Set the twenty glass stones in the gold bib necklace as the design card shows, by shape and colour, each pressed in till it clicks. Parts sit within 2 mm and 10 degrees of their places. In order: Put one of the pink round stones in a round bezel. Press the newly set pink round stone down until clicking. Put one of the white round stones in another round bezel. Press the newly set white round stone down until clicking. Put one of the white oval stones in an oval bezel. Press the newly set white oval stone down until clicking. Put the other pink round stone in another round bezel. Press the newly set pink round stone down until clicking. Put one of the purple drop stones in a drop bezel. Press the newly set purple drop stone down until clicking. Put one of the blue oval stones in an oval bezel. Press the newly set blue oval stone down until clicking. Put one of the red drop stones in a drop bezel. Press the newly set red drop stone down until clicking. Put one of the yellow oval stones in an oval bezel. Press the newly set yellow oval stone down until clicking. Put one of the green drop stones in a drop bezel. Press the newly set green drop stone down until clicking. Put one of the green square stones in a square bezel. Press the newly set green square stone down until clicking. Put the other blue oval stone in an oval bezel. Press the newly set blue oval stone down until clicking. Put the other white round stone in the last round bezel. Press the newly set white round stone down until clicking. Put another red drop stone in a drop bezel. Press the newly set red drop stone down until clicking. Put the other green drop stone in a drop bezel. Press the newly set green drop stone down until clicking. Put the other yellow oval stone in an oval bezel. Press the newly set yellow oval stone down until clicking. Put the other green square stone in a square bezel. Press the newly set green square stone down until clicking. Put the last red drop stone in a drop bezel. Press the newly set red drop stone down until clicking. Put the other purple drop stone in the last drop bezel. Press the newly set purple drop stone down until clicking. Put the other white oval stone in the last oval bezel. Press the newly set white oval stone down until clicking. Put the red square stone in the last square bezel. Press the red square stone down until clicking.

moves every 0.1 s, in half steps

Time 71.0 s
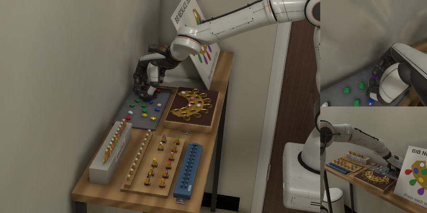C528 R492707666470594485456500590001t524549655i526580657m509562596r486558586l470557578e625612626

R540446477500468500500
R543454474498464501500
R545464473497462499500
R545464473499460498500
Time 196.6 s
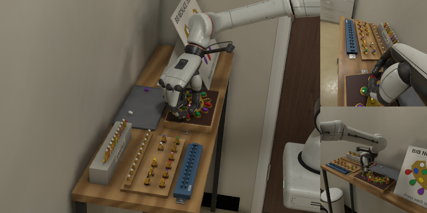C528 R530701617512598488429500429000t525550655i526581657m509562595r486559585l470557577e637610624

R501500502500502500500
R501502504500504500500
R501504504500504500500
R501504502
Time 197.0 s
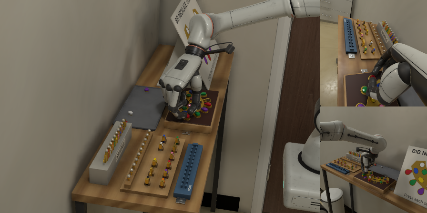C528 R529702618512598487428500431000t525550655i526580657m509562596r486559585l470557577e637610624

R501504502
hold
R502502499
hold
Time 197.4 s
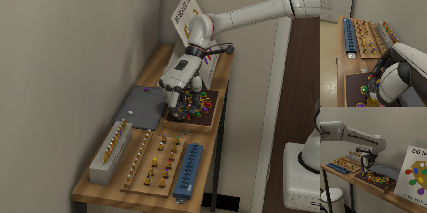C528 R529702618512598487428500431000t524550655i526580657m509562596r486559585l470557577e637610624

hold
hold
Rt500501500i500499500
Rt500499500i500501500
hold
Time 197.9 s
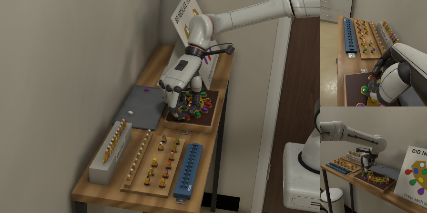C528 R529703617512598487428500431001t524550655i526581657m509562596r486559585l470557577e637610624

Rt500498500i500502500
Rt500497500i499503500
Rt500496500i499504500
Rt500498500i499504500m500500503r500499503l500499502
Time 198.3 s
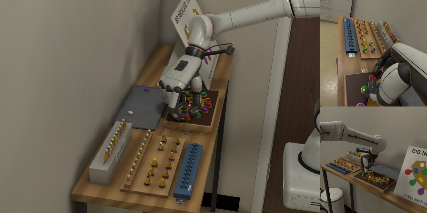C528 R529703617512598487428500431006t524546655i525584657m509563597r486559585l470557577e637610624

Rm500499505l500498504
Rt500501500
Rm500500503r500500503l501500502
R501494502m500500502r500500503l501501502
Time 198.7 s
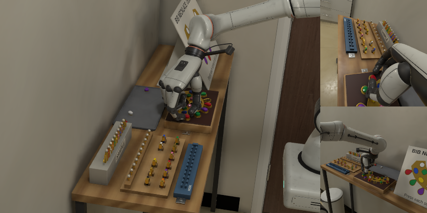C528 R529703617512598487428500431006t524547655i525587657m509562601r486558589l470555581e637610624

R501486502m499500503r500500503l501500502
R499482496501500508500m499500503r500500503l500500503
R494486491504502520500r500499502
R494492490506502526500r500499502
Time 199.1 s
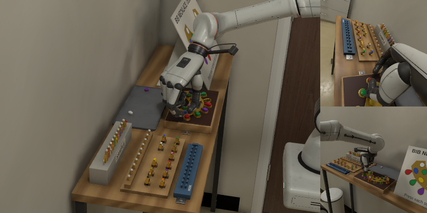C528 R528700616503599489427495432006t524547655i525587657m509561604r486558593l470556584e641610623

R493498488505500528500m500501501
R494506491504500520500
R499512498
R501514502m500500501
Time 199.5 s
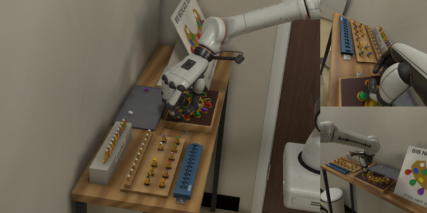C528 R526701615491599492428488431005t524548654i525587657m509562605r486557593l470556584e647609622

R503520501
R502522499
R500524500t500497503
R499522498
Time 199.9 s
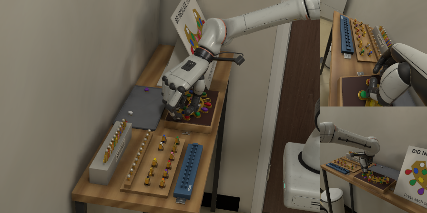C528 R526702616491599492428488432003t524550651i525587657m509561605r486557593l470556584e646609622

Rt500496505
R499520498498500501500t500495506
hold
Rt500494507
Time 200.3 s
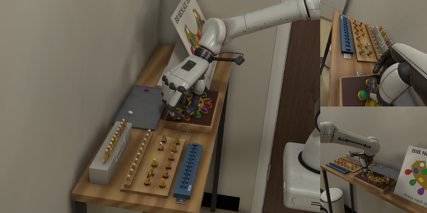C528 R526701615491599492428488432004t524549652i525587657m509561605r486557593l470556584e646609622

R499512498t500494507
R499498498t500493508
R496492506507500495500
R491490516519500488500t500494504
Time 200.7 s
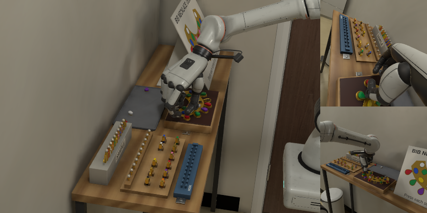C528 R526700616494600497428493431008t525545658i525587657m509561605r486557593l470556584e646610622

R480488536521504494500t499496502
R470484559517506506500t499500499
R464488583519506516500t500504496
R457496597523506521500
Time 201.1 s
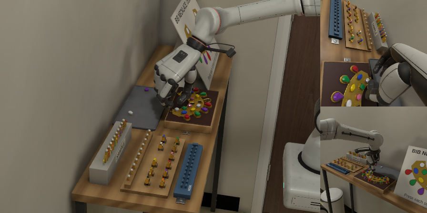C528 R518698632490599512425500434008t524544657i525587657m509561605r486557593l470556584e643610622

R452498606524508523500t500503497
R450498611526510522500
R450502611526508522500
R451504608529508523500
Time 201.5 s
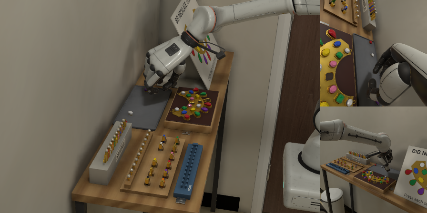C528 R506698657477592530421500439006t524546655i525587657m509561605r486557593l470556584e638610625

R452514601528508521500
R454526596525508520500
R466534576522506517500
R476536559518504512500
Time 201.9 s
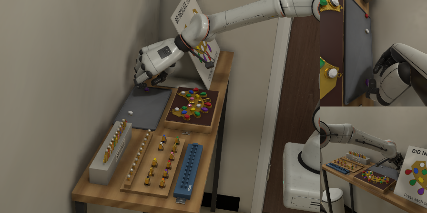C528 R497703677468583546418500443006t524546655i525587657m509561605r486557593l470556584e631611629

R488532535512504508500
R495522515
R499510503
hold
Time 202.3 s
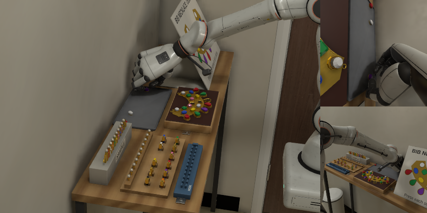C528 R495708680467580550417500444006t524546655i525587657m509561605r486557593l470556584e628612630

R502500499
hold
hold
R503500501
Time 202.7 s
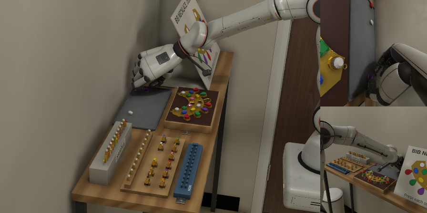C528 R495708680467580550417500444006t524546655i525587657m509561605r486557593l470556584e628612630

R503504501500498500500
R503506501
R501508502
hold
